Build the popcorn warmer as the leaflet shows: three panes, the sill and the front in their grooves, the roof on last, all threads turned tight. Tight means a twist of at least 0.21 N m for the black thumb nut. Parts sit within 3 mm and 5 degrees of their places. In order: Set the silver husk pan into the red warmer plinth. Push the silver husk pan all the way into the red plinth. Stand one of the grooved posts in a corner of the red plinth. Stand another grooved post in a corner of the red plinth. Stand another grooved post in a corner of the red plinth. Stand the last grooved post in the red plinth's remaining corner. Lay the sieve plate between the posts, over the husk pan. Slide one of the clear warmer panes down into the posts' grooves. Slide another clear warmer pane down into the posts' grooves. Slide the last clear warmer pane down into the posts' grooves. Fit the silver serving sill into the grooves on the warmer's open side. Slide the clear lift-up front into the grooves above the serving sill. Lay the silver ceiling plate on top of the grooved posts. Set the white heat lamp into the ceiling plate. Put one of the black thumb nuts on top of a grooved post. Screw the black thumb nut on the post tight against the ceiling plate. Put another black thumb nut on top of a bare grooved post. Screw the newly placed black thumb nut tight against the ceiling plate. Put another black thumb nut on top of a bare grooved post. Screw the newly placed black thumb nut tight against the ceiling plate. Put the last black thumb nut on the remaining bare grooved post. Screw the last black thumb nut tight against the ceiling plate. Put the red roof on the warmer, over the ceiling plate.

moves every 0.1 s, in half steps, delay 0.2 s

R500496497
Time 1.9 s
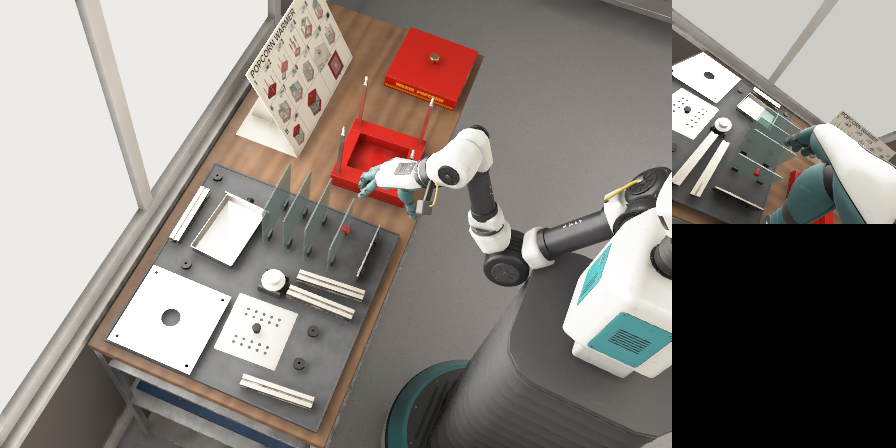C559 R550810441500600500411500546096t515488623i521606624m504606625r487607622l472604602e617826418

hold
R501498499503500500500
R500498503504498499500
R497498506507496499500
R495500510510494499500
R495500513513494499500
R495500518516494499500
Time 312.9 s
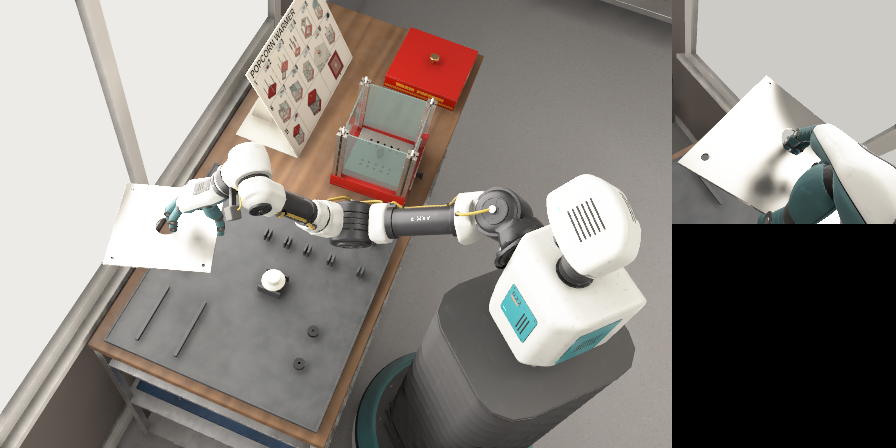C559 R451820429497599487400498507077t516500624i524591625m507591626r490542556l478542551e534829438

hold
B498500497
B493500488
B486499475
B478499462
B471500451
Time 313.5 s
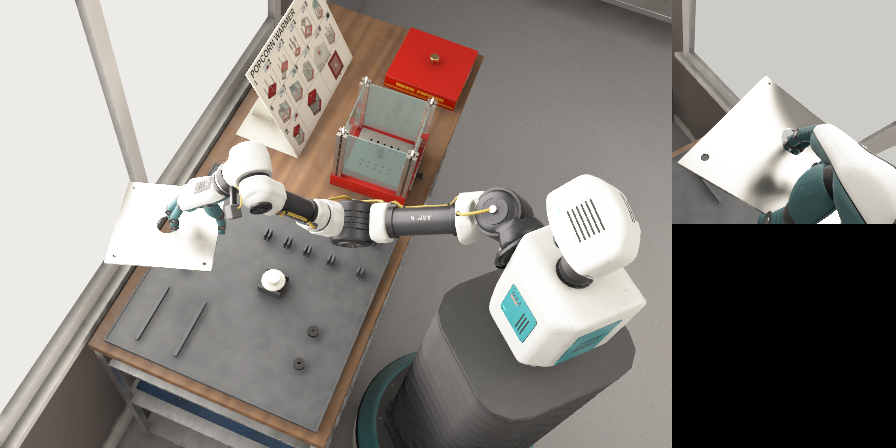C559 R453821433497599488400498509077t516500624i524591625m507591626r490542556l478542551e539829443

B466500442
R506492497500500503500 B461500433
B459500428
B457500426
B456500424
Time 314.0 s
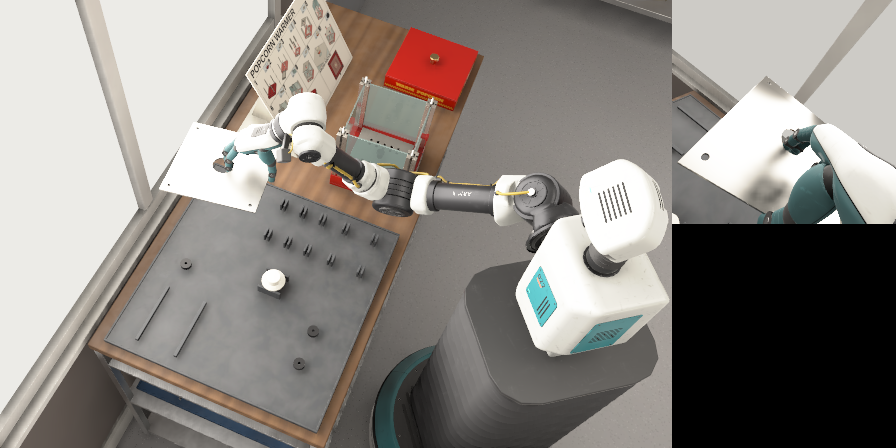C559 R486820476494599488405497530077t516500624i523591625m507591626r490542556l478542551e573829468

B458501427
B461501432
B465500440
B470499448
B476499458
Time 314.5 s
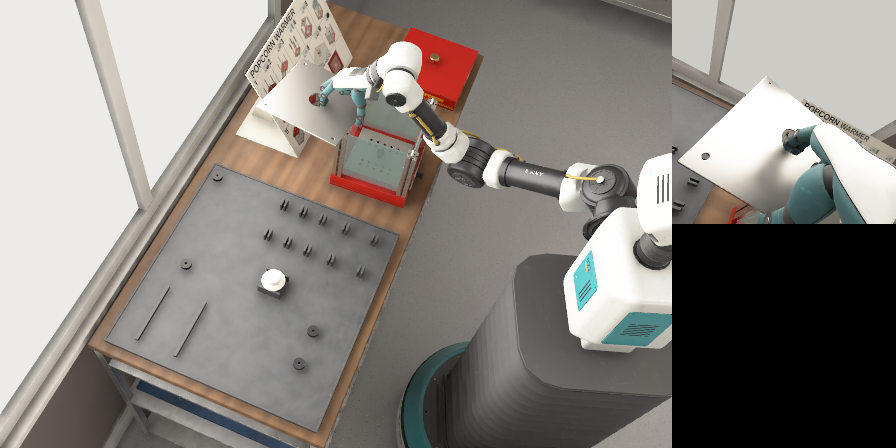C559 R538820517490599490416497555077t516500624i523591625m507591626r490542556l478542551e618829485

B484500472
B492500485
hold
Rt500529499i500484500m499487498r500501499
hold
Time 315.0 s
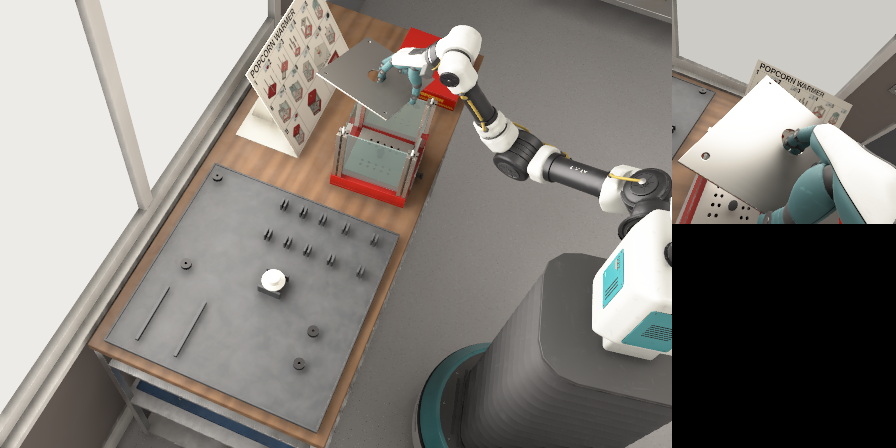C559 R564820530489599492423497564077t516500624i523591625m506591626r490542556l478542551e635829489

hold
hold
hold
hold
hold
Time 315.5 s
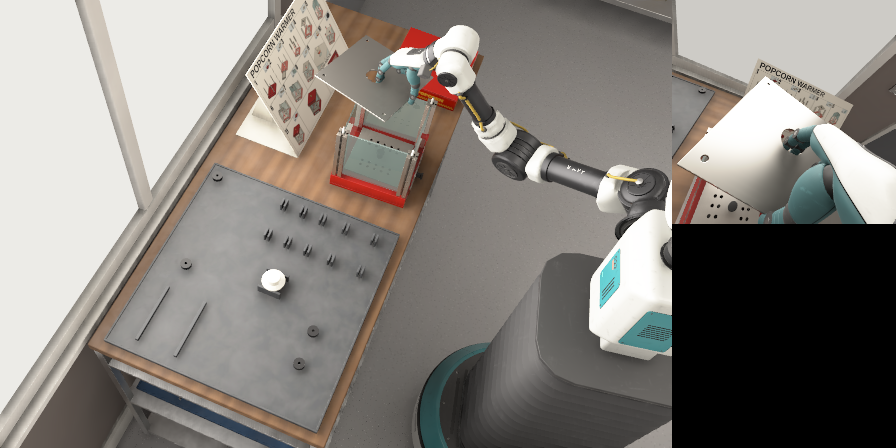C559 R563820530490599492423497564077t515500624i524591625m506591626r490543556l478542551e635829489

R507498493503496500500
R517504486506488500500
R532516478509478497500
R543526470510470496500
R546534467510468496500
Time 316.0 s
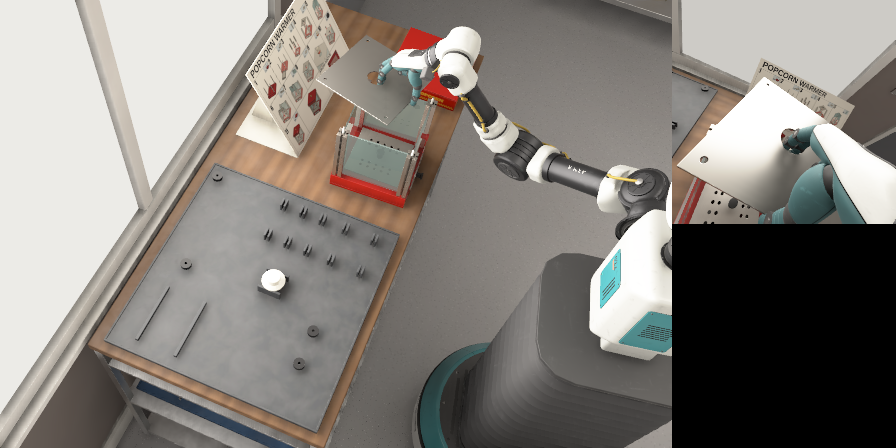C559 R565822528491599493420497559076t515500624i524591625m506591625r490543556l478542550e640832491

R543536467510468496500t502527499m500489498
R533532474507476496500
R520524481504484499500
R509514489503492500500
R503506494t502525500i498485500m500491499
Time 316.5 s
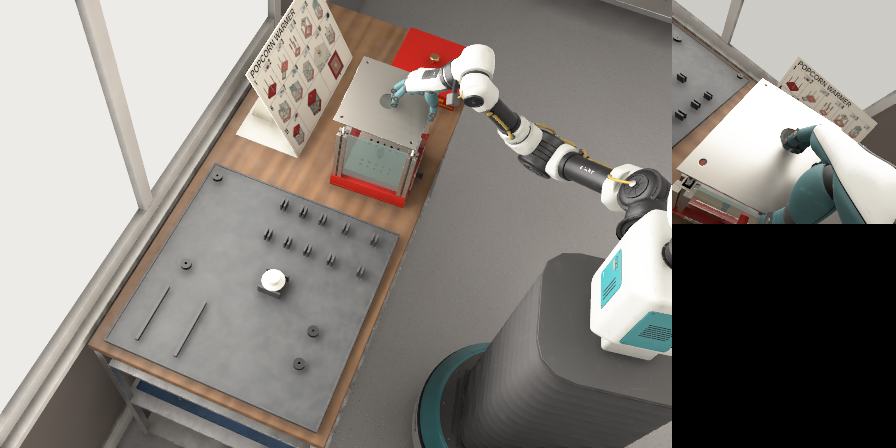C559 R575832522497600499407498537076t514500624i524591625m506590625r490543556l478542550e658837497

Rt502524500
R501496499t502523500i498486500m500492499
Ri499486500
Rt502522500
hold
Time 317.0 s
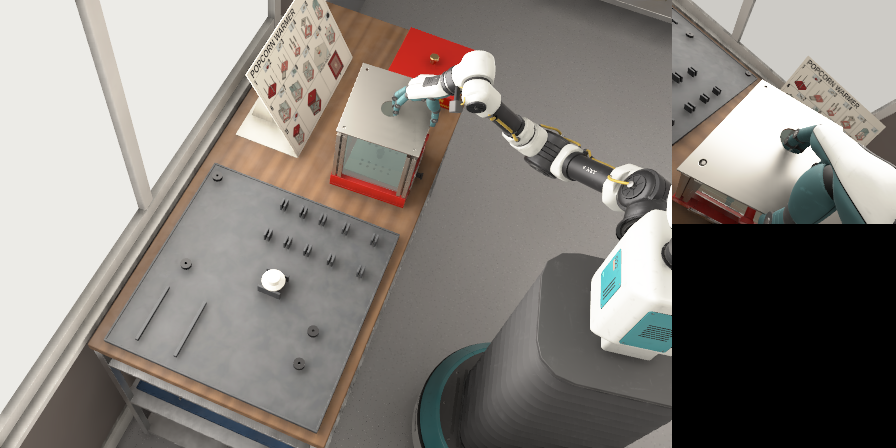C559 R576835521498600500406498535076t515500624i524591625m506590625r490543556l478542550e659838497

hold
R500492497497500503500
R501494499493500504500
R501496499490500507500
R503498500490502507500
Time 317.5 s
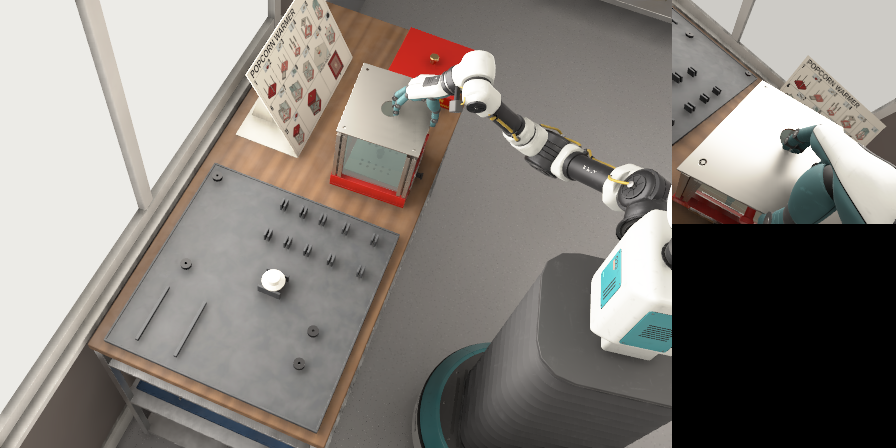C559 R575835521497600498406498535076t515500624i524591625m506590625r490543556l478542550e660837498

R503498500487502507500
R501498499487502507500
R501496499
R501494499497500503500
hold
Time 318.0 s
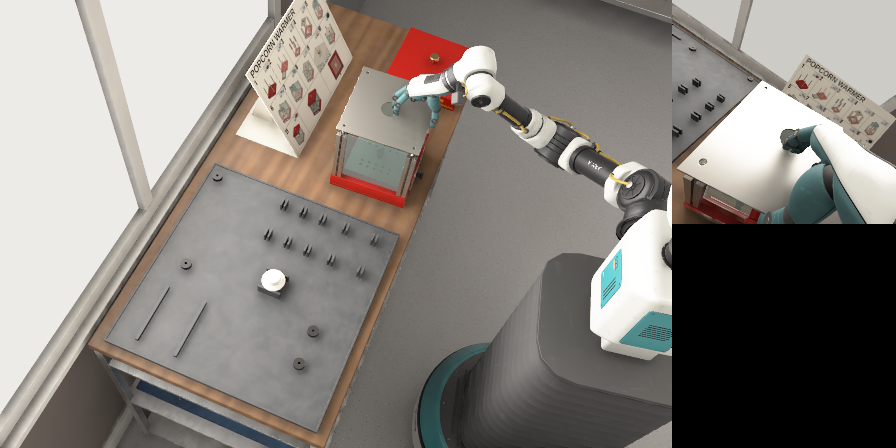C559 R576836522493599487407498537076t516500624i524591625m506590625r490543556l478542550e666834502

hold
Rt501521500i499487500m500493499
R502496496501498504500
R502500496
R503500497
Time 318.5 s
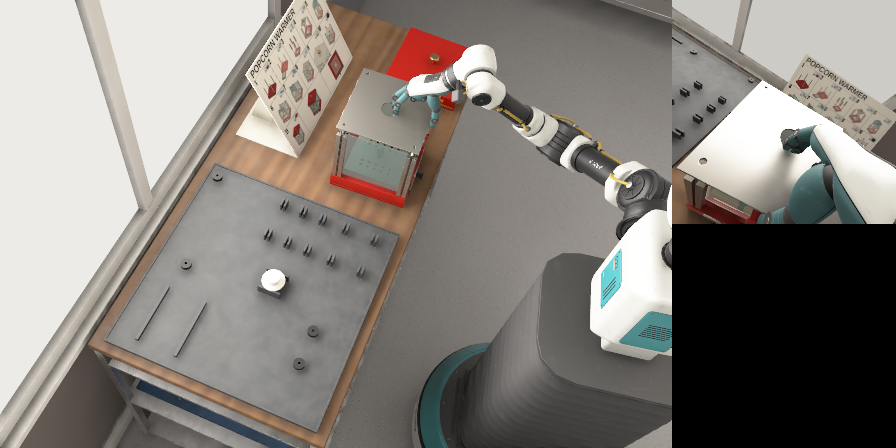C559 R576836522493599486407499536076t515500624i524592625m506590625r490543556l478542550e667833502

R501498499500500503500t500520500
R500500497
R500504497m500494499
R500504497
R500504497t501518500i499488500
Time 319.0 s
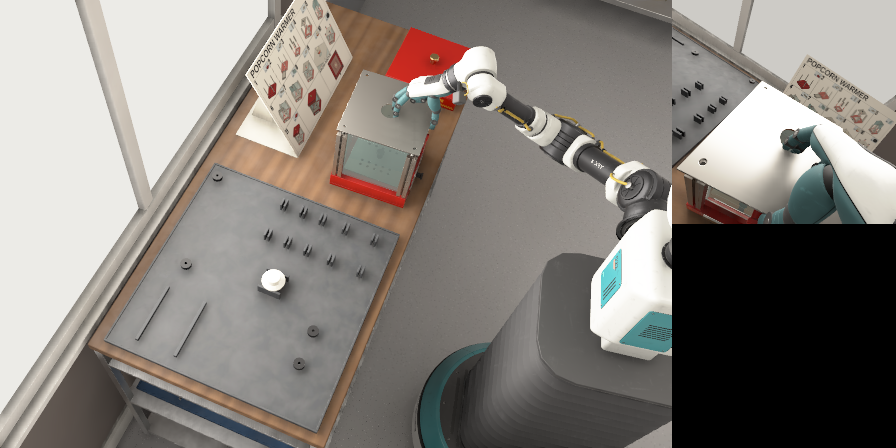C559 R576838522492599486407498536076t515500624i524591625m506590625r490543556l478542550e668834503

R500502497t501518501
R502500496t501517501m501494500
R503498497t501514501i500491500m501496500
Rt500510501i500492501m501497500
Rt500509501i499493501
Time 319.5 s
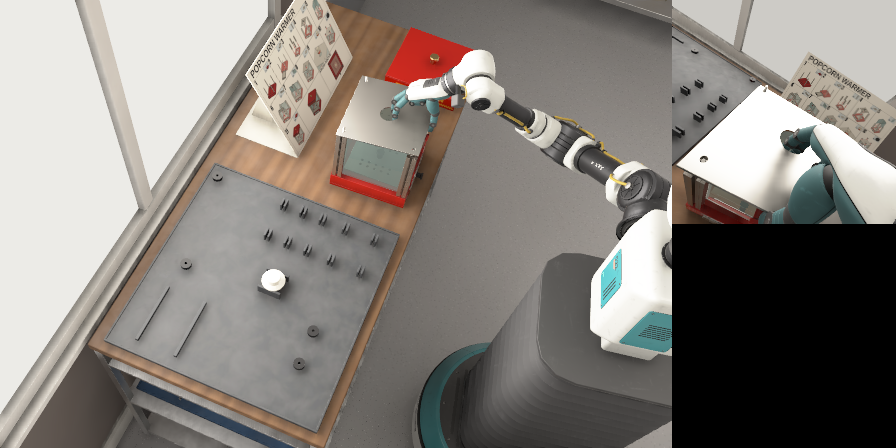C559 R576840522492599486407497536075t515501624i523591625m506590625r490543556l478542550e670834502

Rm500497500
Rt500512501i499490500m500496500
R500492497t501520500i499486500m500492499r500500501l500500501
R500490497t501523500i499485500m500490499
R502488496501500501500t501522500m500491499
R502486496503500506500t501519500i499488500m500493499r500500499
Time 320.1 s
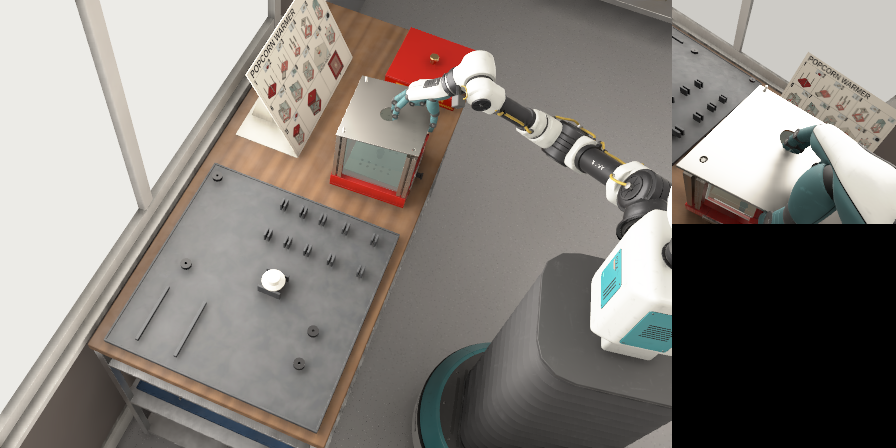C559 R576840522492599486407497536074t515502624i523591626m506590625r490543556l478542551e669834502

R503486497504500510500t500515500i499489500m500494499
R503488497504500510500t500511500i500491500m500496499l501500499
R503488497504500510500t500506501i500493501m500498500
R502488496503500509500t499503501i500494501m501499500
R502492496503500506500t499502501i500495500m501499500r500500501l500500501
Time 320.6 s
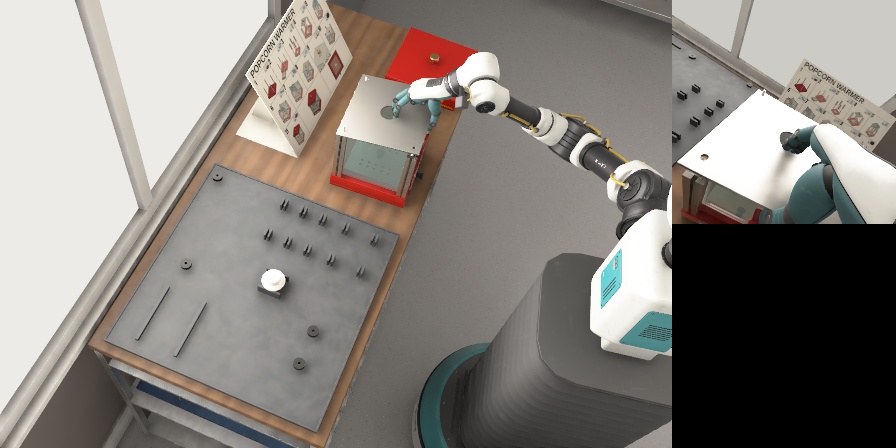C559 R576839522486598488407491536072t516504624i524591625m506591625r490543556l478542551e675832505

R502498496t500504501i500493500r500500502l500499502
R503502497t501510500i499490500m500493499
R501502499t501520500i499486500m499489499
Rt502526499i499483500m499486498l501500500
Rt501521500i499484500m500488499r500500499l501501499
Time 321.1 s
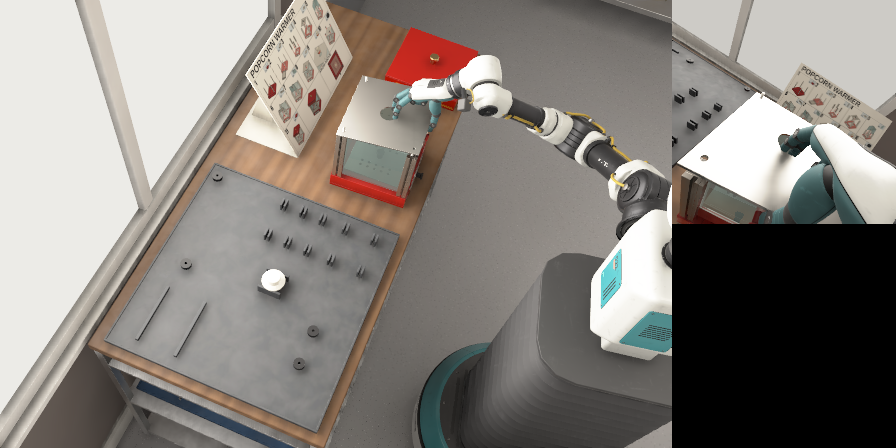C559 R575839522483598489407488536074t515503624i524591625m507591625r490542557l478541552e677832505

Rt501516500i499488500m500492499
R502496496500500500500t501510501i499491501m500495500r500501498l500501499
Rt501507501i500493501m500496500
R502496496t501505501i500494501m500497500
R503496497t501507501i500491500m500495500
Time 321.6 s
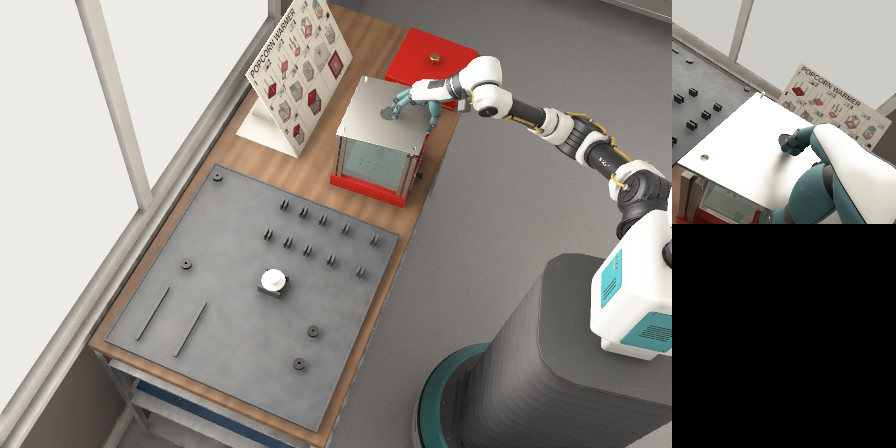C559 R576839522482598489408487536075t515502624i524592626m507592625r490543556l478542551e678832505

Rt501514500i499488500m500492499
R503498497t501522500i499485500m499489499
R503502497t501523500i499485500m499488499
R503504497t501518500i499487500m500490499
R500504497t501514500i499489500m500493499
R500504497t501511500i499490500m500494499
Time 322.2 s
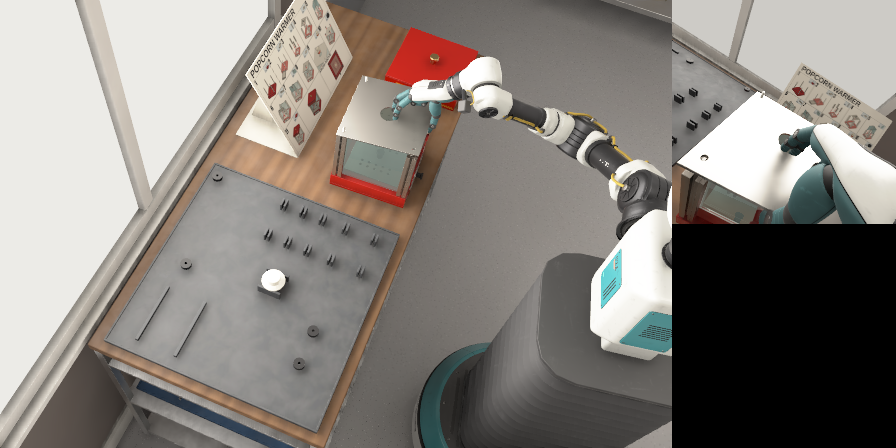C559 R576840522482598489408487536073t515504625i524591625m506591625r490543556l478542551e679832505

Rt501510501i499491501m500495500
Rt501507501i500493501m500496501
Rt501505501i500494501m500498501
Rt501507501i500492500m500496500
Rt501514500i499489500m499493499r500499501
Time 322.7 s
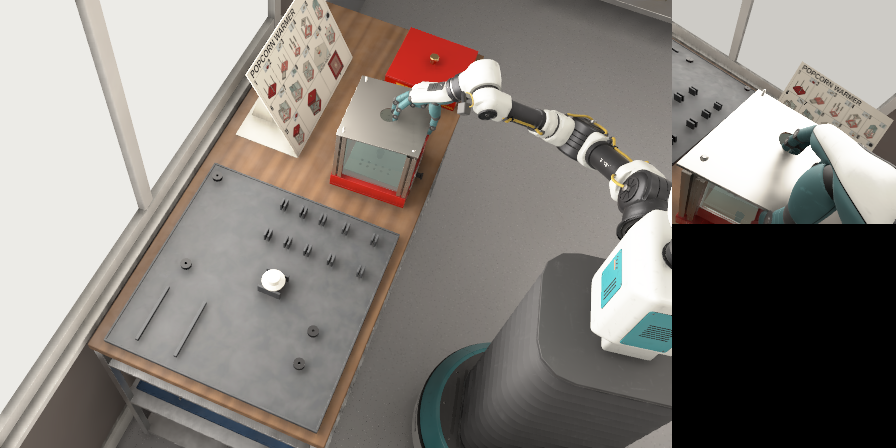C559 R576841522482598490408487536076t515501624i524591626m507592625r490543556l478542551e679832505

R502492496t501522500i499486500m499489499
R502488496
R503484497501498501500t501517500i499489500m500492499r500501499
R503484497501498504500t501512500i499491500m500495499
R503484497503500506500t500508501i500493501m500496500
R502482496504500507500t500504501i500494501m500498500
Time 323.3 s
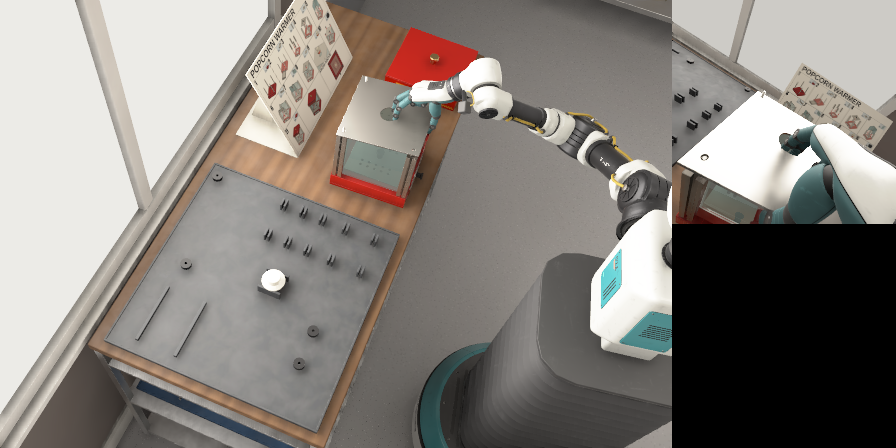C559 R576840522481598490407486535072t516504624i523591625m506591625r490543556l478542551e680831506

R502484496504500507500t499502501m500498500
Rt500505501i500494500m500496500r500499501l501499501
R500500497t500512501i500495500m500495500
R499506499500500500500t500516500i500495500m500494500
R499506499t500513500i500498500m500496500
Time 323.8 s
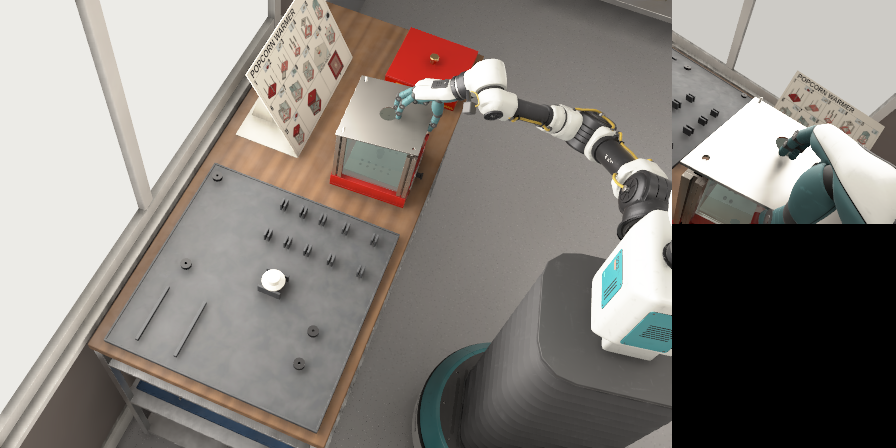C559 R576838521477597492408481535069t515504625i523585626m506590625r490543557l479541552e683828507

R499494499500500500500t500511500r499501499l500501499
hold
hold
hold
hold
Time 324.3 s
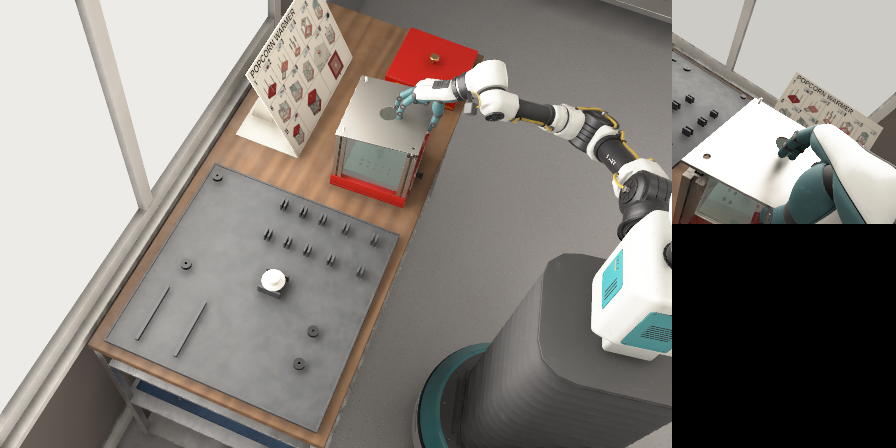C559 R576838521476597492409480535066t515505625i523583626m506589625r490543556l478542551e684827508

hold
Rt500505500i500501500m500499500
R496492498t500503500i500502500m501500500r500500501l500499501
R499490499501500501500t500501500i500503500m500501500r500499502l501499502
R499490499501500504500t500501500r500498503l501499503
R500494497503500506500t500499500i500506500r500498505l500498504
R502496496504500507500m500501500l500499503
Rt500501500
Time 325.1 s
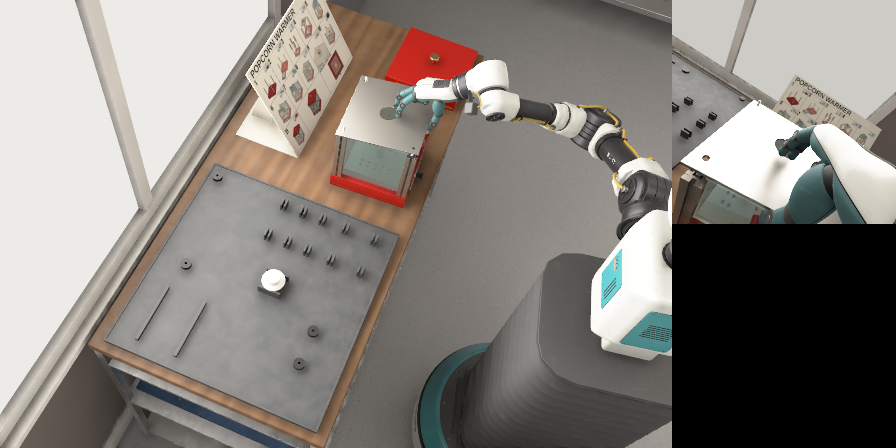C559 R576837521473596493409477535071t515502624i524587626m506590625r490541560l478540554e686825509

Ri500501499r500500502l501500502
Rt500503500r500500502
Rr500500502
R500492497r500500502l500500502
R500490497501500501500r500500502
R501490499503500506500t500503500
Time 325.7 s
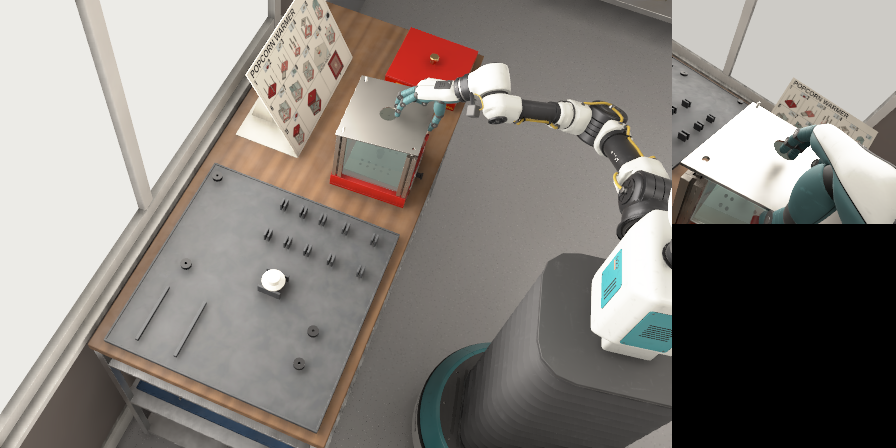C559 R576837521471596495410475535073t515502624i524590625m506590625r490541564l479539558e688823510

R503492500504502507500l501500501
R504492502504502510500r500499501
R500494494503500509500t500504500
R499496490501498504500e515436513
R496498493500498503500t500504500e507462507
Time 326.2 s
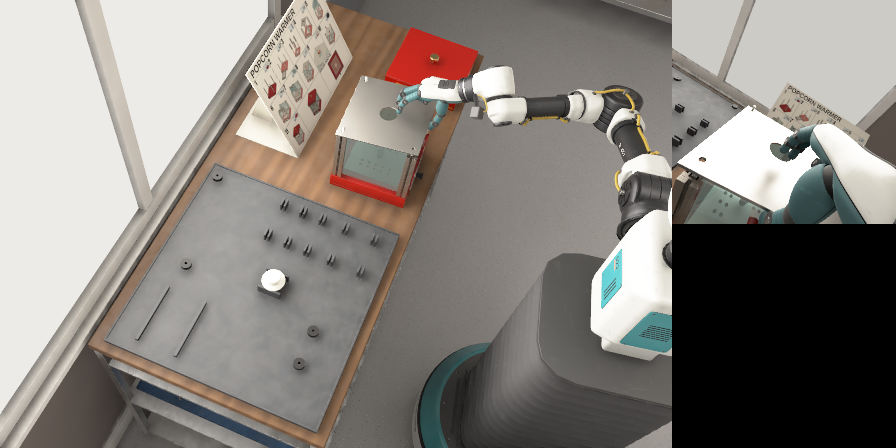C559 R577835522465594498412468534073t515502624i524590625m506590625r490540566l479539559e695810514

R497500497e503490500
R497504497
R500504497t501504501
R499504499
R499500499t501502501
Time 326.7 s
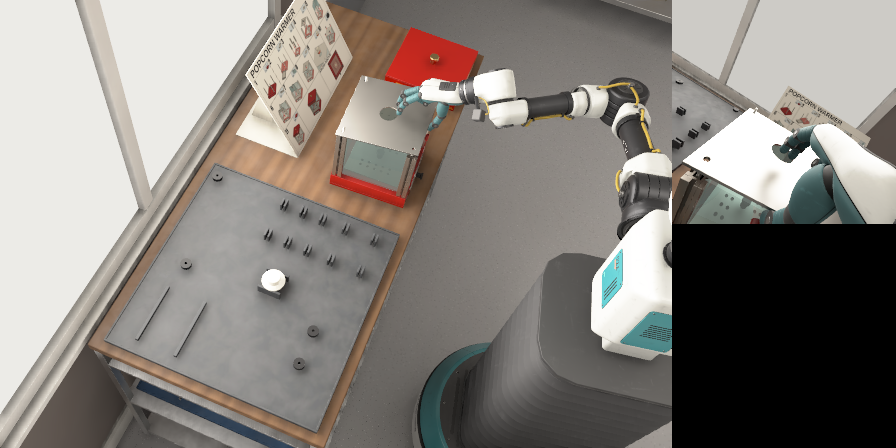C559 R576836521464593497412467534071t515505624i524590625m506590625r490540566l479539559e696808514

R497500497
Rt500501500
R499498496
Rt500500499
hold
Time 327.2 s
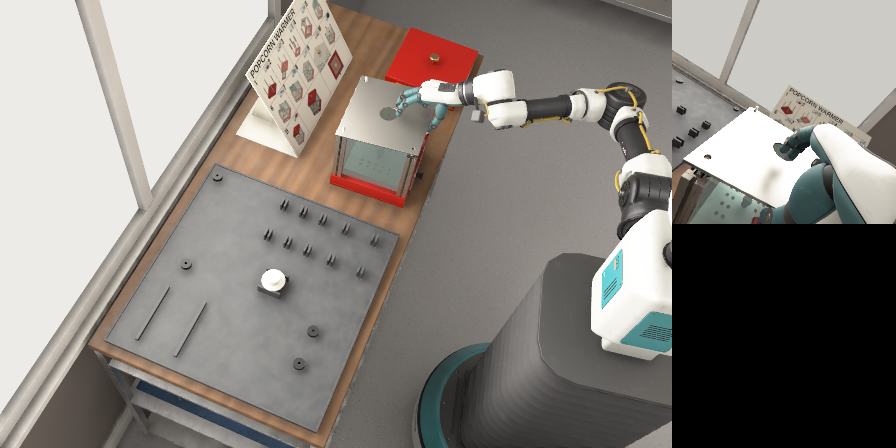C559 R576837521464593497412467534071t515505625i524590625m506590625r490540566l479539559e696810513

R500496497
Rt500501500
R499496499
R497498500t500502501
hold
